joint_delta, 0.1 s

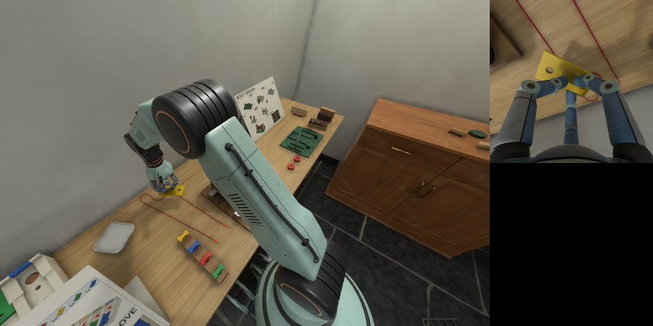R joints -2 29 87 0 53 -32, 531 25 98, 1 1 -100, 82 57 1, 12, tips 0 -14 145, 12 6 145, -12 7 145. Torso joints 217. Base. Camera 25 147 666, 43 -55 -72, -79 -62 0

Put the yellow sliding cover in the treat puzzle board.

R500500500499500501488t500510495i484492490m516494491 B500527500
